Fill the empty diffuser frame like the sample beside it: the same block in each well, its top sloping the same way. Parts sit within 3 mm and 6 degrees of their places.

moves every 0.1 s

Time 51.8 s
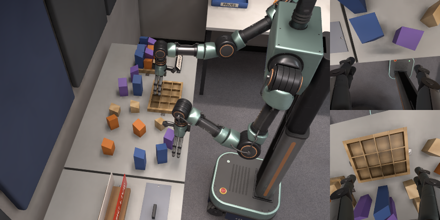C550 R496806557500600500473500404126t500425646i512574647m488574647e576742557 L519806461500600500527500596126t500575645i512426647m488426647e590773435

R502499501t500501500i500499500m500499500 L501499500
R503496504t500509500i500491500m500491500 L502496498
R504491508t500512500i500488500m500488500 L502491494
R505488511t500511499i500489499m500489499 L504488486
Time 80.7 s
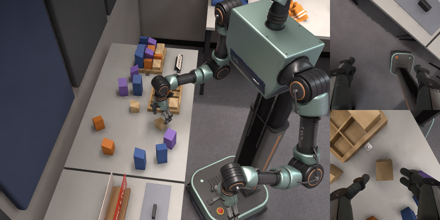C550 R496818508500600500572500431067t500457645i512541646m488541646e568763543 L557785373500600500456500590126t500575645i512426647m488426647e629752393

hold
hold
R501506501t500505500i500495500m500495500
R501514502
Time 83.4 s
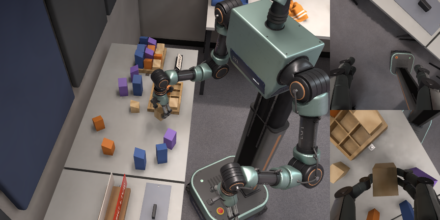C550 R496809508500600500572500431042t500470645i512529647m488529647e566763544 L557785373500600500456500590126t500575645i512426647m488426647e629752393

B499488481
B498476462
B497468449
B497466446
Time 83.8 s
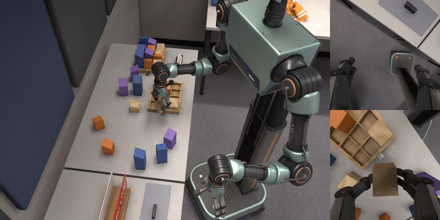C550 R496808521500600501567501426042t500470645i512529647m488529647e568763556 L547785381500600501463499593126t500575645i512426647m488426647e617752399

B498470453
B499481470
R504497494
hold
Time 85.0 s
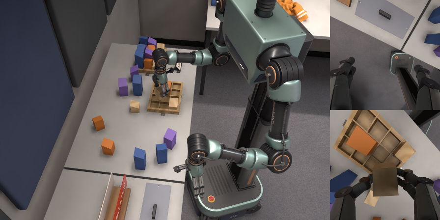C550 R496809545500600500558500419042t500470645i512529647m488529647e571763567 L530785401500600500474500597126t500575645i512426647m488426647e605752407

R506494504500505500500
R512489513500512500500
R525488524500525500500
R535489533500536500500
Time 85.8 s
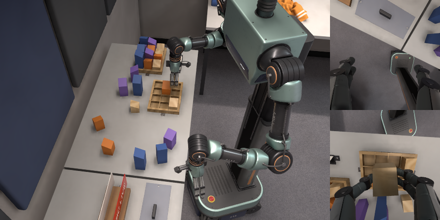C550 R515804563499600501494500400042t500470645i512529647m488529647e586754598 L531784401500600500474500597126t500575645i512426647m488426647e605752407

R508499507499508499500
hold
R501500500
hold
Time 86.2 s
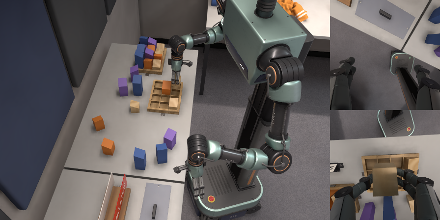C550 R517804564500600500487500401042t500470645i512529647m488529647e586751603 L530785401500600500474500597126t500575645i512426647m488426647e605752407

R502500501
R500503503
R499509504501500501500
R499518503
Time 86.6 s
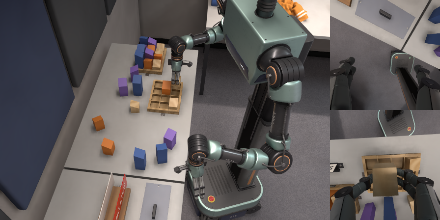C550 R517806565500600500487500401042t500470645i512529647m488529647e587751603 L530785401500600500474500597126t500575645i512426647m488426647e605752407

R500526501
R501531500
R501530500
R502525500
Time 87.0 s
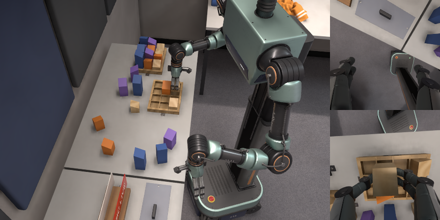C550 R516818565500600501487501401042t500470645i512529647m488529647e590754596 L530785401500600500474500597126t500575645i512426647m488426647e605752407

R501516500
R501508500
hold
hold
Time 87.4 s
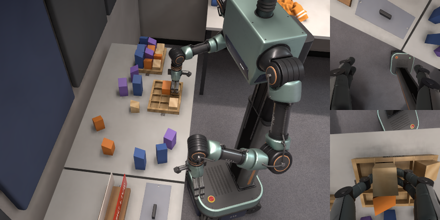C550 R517823565500600501487501401042t500470645i512529647m488529647e590755594 L530785401500600500474500597126t500575645i512426647m488426647e605752407

hold
R501500501500501500500
R501502501
R501506501
R501509501
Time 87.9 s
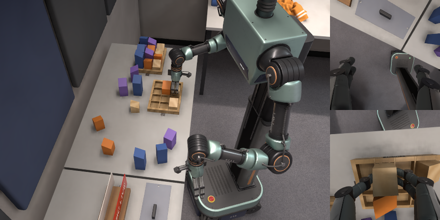C550 R517825565500600501486501401042t500470645i512529647m488529647e590755593 L530785401500600500474500597126t500575645i512426647m488426647e605752407

R501510500
R501511500
R501507501
hold
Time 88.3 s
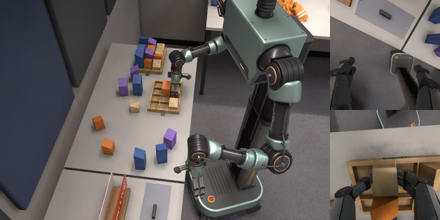C550 R517828565500600500486500401042t500470645i512529647m488529647e590756591 L530785401500600500474500597126t500575645i512426647m488426647e605752407

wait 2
Rt500513497i500489498m500489498
Rt500499500i500499500m500499500
Rt500499500i500501500m500501500
Rt500498500i500503500m500503500
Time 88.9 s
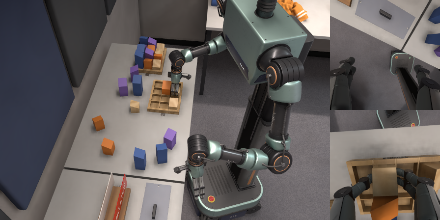C550 R517828565500600501486500401046t500468645i512531647m488531647e590756592 L530785401500600500474500597126t500575645i512426647m488426647e605752407

Rt500497500i500504500m500504500
Rt500492500i500508500m500508500
Rt500490500i500510500m500510500
hold
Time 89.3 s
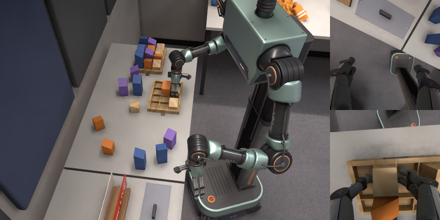C550 R517828566500600501486501401062t500460645i512539647m488539647e590756592 L530785401500600500474500597126t500575645i512426647m488426647e605752407

hold
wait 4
R501499500
R501495500
R501487500
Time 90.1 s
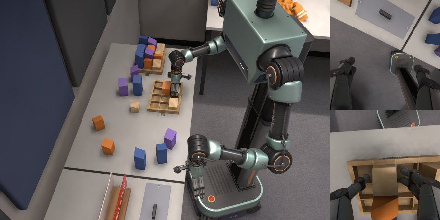C550 R517828565500600501486501401067t500457645i512542647m488542647e590756592 L530785401500600500474500597126t500575645i512426647m488426647e605752407

R501476501
R500464500
R496462498
R487470494500499500500
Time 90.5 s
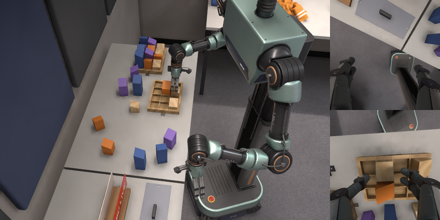C550 R516815565499600501486501401067t500457645i512542647m488542647e589754597 L530785401500600500474500597126t500575645i512426647m488426647e605752407

R475482488500498500500
R462491481500496500500
R454497478500496499500
R451499476500496500500
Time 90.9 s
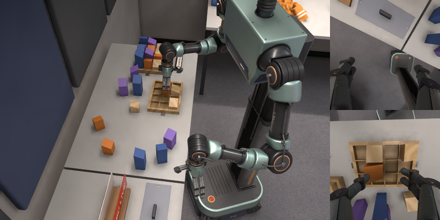C550 R504811559500600501490500400067t500457645i512542647m488542647e576760585 L530785401500600500474500597126t500575645i512426647m488426647e605752407

R450501476500496500500
R451504477500495500500
R452507478500495500500
R453509478499496501500
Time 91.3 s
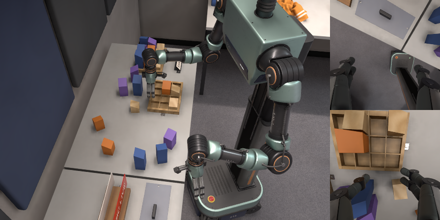C550 R481813548501600500497500400067t500457645i512542647m488542647e557761569 L530785401500600500474500597126t500575645i512426647m488426647e605752407

R454510478499496501500
R457511480500496501500
R465510483500497501500
R478507489500498501500
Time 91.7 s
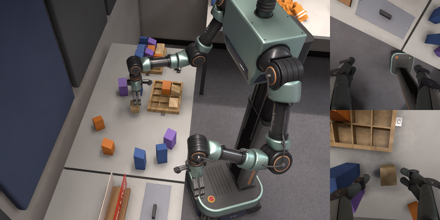C550 R463817539501600500502500400067t500457645i512542647m488542647e540756559 L530785401500600500474500597126t500575645i512426647m488426647e605752407

R488504494
hold
hold
hold
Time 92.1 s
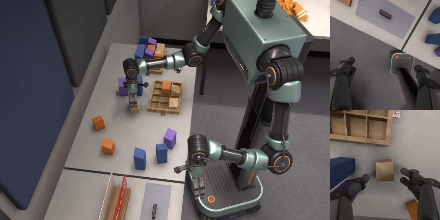C550 R460818537500600500504500400067t500457645i512542647m488542647e537755557 L530785401500600500474500597126t500575645i512426647m488426647e605752406

hold
R501506501t500505500i500495500m500495500
R501513502500501500500
R502520502t500505500i500495500m500495500
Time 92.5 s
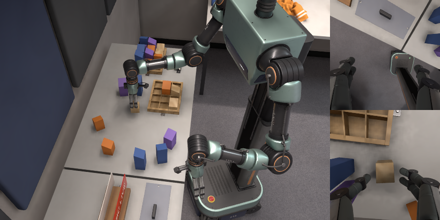C550 R460821538500600500503500400061t500460645i512539647m488539647e537755557 L530785401500600500474500597126t500575645i512426647m488426647e605752407

R501524501t500505500i500495500m500495500
R502522500t500505500i500495500m500495500
R501515500t500505500i500495500m500495500
Rt500505500i500495500m500495500
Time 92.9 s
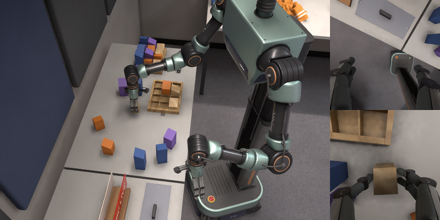C550 R460830538500600500503500400050t500466645i512534647m488534647e536754556 L530785401500600500474500597126t500575645i512426647m488426647e605752407

R501501501t500505500i500495500m500495500
R501499501t500505500i500494500m500495500
Rt500501500i500499500m500499500
Rt500511497i500492498m500492498
R501498501t500521494i500485496m500485496
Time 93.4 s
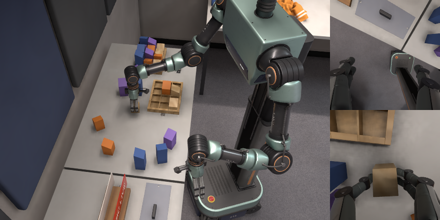C550 R460830538500600500503500400043t500469645i512530647m488530647e535754556 L530785401500600500474500597126t500575645i512426647m488426647e605752407

R501491501t500527490i500480494m500479494
R502482502500501500500i500480494
R509470506500506500500t500526491i500478494m500478494
R517461511500514500500
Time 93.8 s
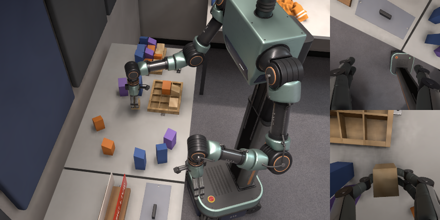C550 R461824539500600500499500400042t500471645i512530647m488530647e538755558 L530785401500600500474500597126t500575645i512426647m488426647e605752407

R525457517500524500500
R531460521500532500500
R538470526500536500500
R542479529499538500500
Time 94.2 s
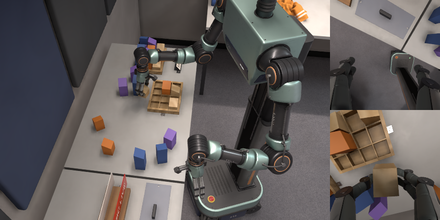C550 R475807548499600500454500411042t500471645i512530647m488530647e550760567 L530785401500600500474500597126t500575645i512426647m488426647e605752406

R545487531499538499500
R546491532500537499500
R547495533500537499500
R547498533500538500500
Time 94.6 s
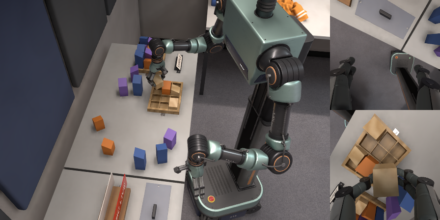C550 R493804561499600500415500447042t500471645i512530647m488530647e565759587 L530785401500600500474500597126t500575645i512426647m488426647e605752407

R547499532500538500500
R547500531500538500500
R543500529499535499500
R539499526499531499500
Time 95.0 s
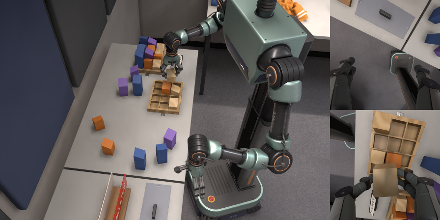C550 R512804574500600500400500495042t500471645i512530647m488530647e578744614 L530785401500600500474500597126t500575645i512426647m488426647e605752407

R530499520500523499500
R519499512500514500500
R508499505500506500500
hold
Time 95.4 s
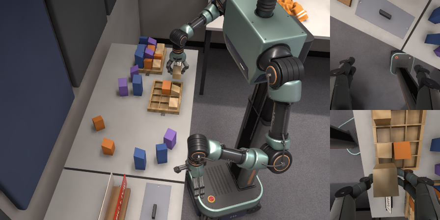C550 R518804579500600500401500513042t500471645i512530647m488530647e578729628 L530785401500600500474500597126t500575645i512426647m488426647e605752407

hold
R501499500
R502500500
R502503500
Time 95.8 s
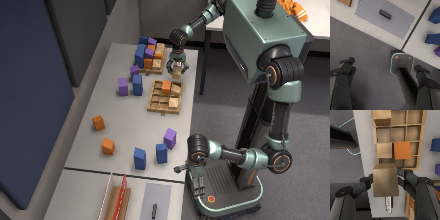C550 R519804579500600500401500513042t500471645i512530647m488530647e578729628 L530785401500600500474500597126t500575645i512426647m488426647e605752407

R502509500499501501500
R501518500
R501526500
R500530499
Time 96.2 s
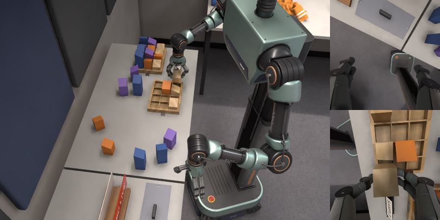C550 R519813579500600499401500514042t500471645i512530647m488530647e583736622 L530785401500600500474500597126t500575645i512426647m488426647e605752407

R501529500
R501524500
R501517500
R501508500
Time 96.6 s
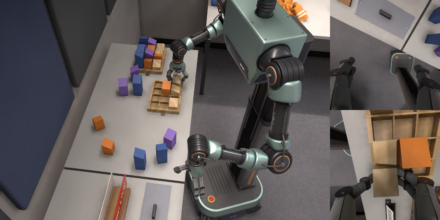C550 R519823578500600500401500514042t500471645i512530647m488530647e588743613 L530785401500600500474500597126t500575645i512426647m488426647e605752407

hold
hold
R501501501
R501503501
R501506500
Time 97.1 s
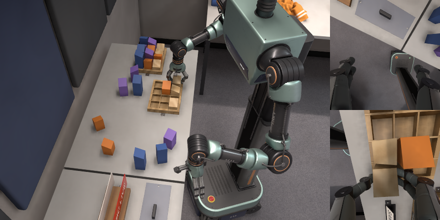C550 R519823579499600500401499514042t500471645i512530647m488530647e588744612 L530785401500600500474500597126t500575645i512426647m488426647e605752407

R501508500
R501510500
R501511500
R501507500
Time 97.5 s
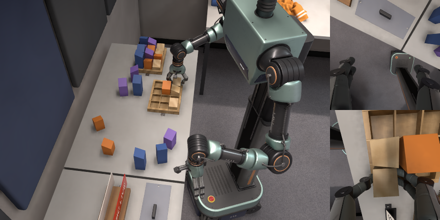C550 R519827578499600500401499514042t500471645i512530647m488530647e589746609 L530785401500600500474500597126t500575645i512426647m488426647e605752407

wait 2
Rt500520494i500483496m500483496
Rt500507499i500494499m500494499
Rt500499500i500501500m500501500
Rt500498500i500502500m500502500
Rt500497500i500503500m500503500
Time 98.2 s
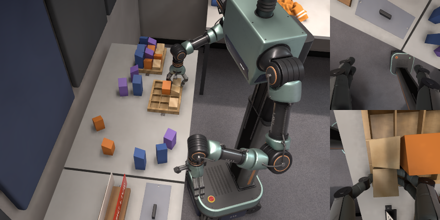C550 R519828578499600500401499514046t500468645i512532647m488532647e589747608 L530785401500600500474500597126t500575645i512426647m488426647e605752407

Rt500496500i500504500m500504500
Rt500488500i500511500m500511500
Rt500487500i500512500m500512500
Rm500509500
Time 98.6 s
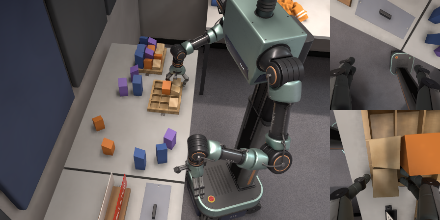C550 R519829578499600500401499514068t500457645i512542647m488542647e589747608 L530785401500600500474500597126t500575645i512426647m488426647e605752407

hold
hold
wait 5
R501497501
R501491501
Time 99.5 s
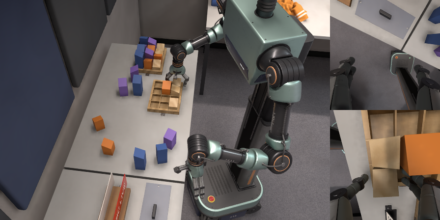C550 R518828579499600500401499514073t500454645i512545647m488545647e589747609 L530785401500600500474500597126t500575645i512426647m488426647e605752407

R501482500
R500468500
R498458500500501500500
R488461499500507500500
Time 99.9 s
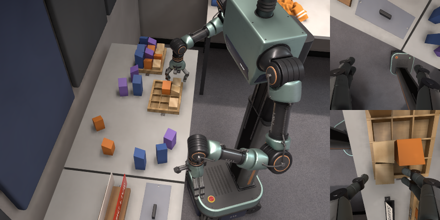C550 R518816578499600500401499514073t500454645i512545647m488545647e586740617 L530785401500600500474500597126t500575645i512426647m488426647e605752407

R476471498500513499500
R461479496500520499500
R451483494500524500500
R446485493500527500500
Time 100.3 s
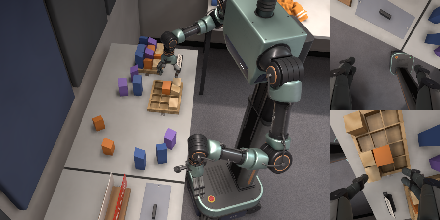C550 R503807577500600500408500539073t500454645i512545647m488545647e573744615 L530785401500600500474500597126t500575645i512426647m488426647e605752407

R445486494500528500500
R446489494500528500500
R447492494501527500500
R446495494501527501500
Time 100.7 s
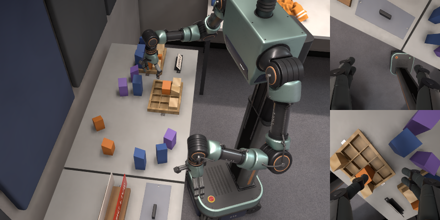C550 R480802574501600500431501572073t500454645i512545647m488545647e555752600 L530785401500600500474500597126t500575645i512426647m488426647e605752407

R445497494500527501500
R445499494500526501500
R445499494500526500500
R448499495501525501500
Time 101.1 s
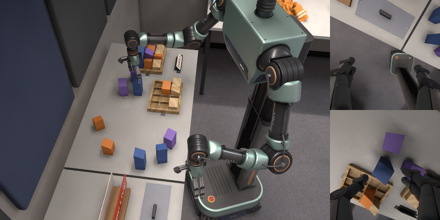C550 R457802571501600499463501593074t500454645i512545647m488545647e535750585 L530785401500600500474500597126t500575645i512426647m488426647e605752407

R453499495501523501500
R467499497501516501500
R480498498500510501500
R491499500
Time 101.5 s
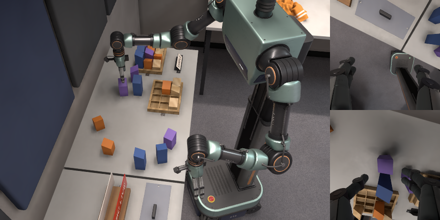C550 R441802569501600500487500599074t500454645i512545647m488545647e521743576 L530785401500600500474500597126t500575645i512426647m488426647e605752406

hold
hold
hold
R502505500t500505500i500496500m500496500
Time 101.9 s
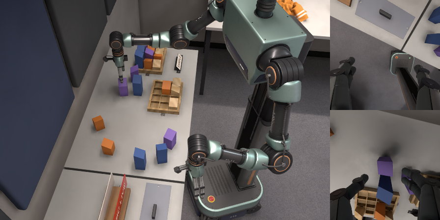C550 R441802569500600500488500599074t500454645i512545647m488545647e520742576 L530785401500600500474500597126t500575645i512426647m488426647e605752406

R502512499i500495500m500495500
R502521499t500505500
R501527500t500505500i500495500m500495500
R501530501t500505500i500495500m500495500
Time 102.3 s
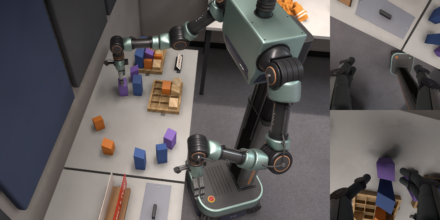C550 R441810569500600500488500599063t500460645i512540647m488540647e520743574 L530785401500600500474500597126t500575645i512426647m488426647e605752407

R501529501t500505500i500495500m500495500
R501522500t500505500i500495500m500495500
R501514500t500505500i500495500m500495500
Rt500505500i500495500m500495500
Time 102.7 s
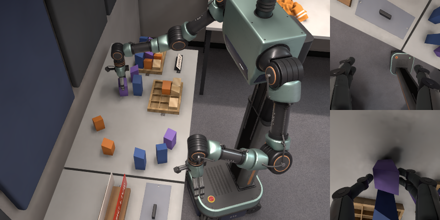C550 R441820569501600500488500599051t500466645i512534647m488534647e518741572 L530785401500600500474500597126t500575645i512426647m488426647e605752407

Rt500505500i500495500m500495500
Rt500505500i500495500m500495500
R502499500t500501500i500499500m500499500
Rt500510497i500492498m500492498
R501498500t500520494i500485496m500485496
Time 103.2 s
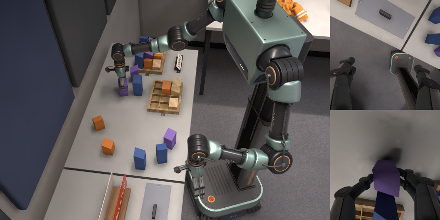C550 R441821569500600500488500599043t500470645i512530647m488530647e518741571 L530785401500600500474500597126t500575645i512426647m488426647e605752406

R501491500t500527490i500479494m500479494
R501480501
R502464501i500479494m500479494
R503452501
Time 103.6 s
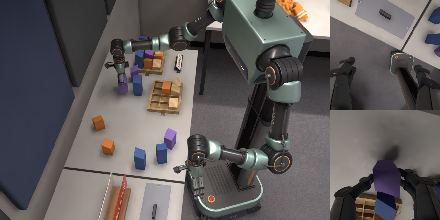C550 R441813569500600500488500599042t500471645i512530647m488530647e520743573 L530785401500600500474500597126t500575645i512426647m488426647e605752406

R505444501i500478494
R510444502
R515452502500497500500
R521462503500491500500
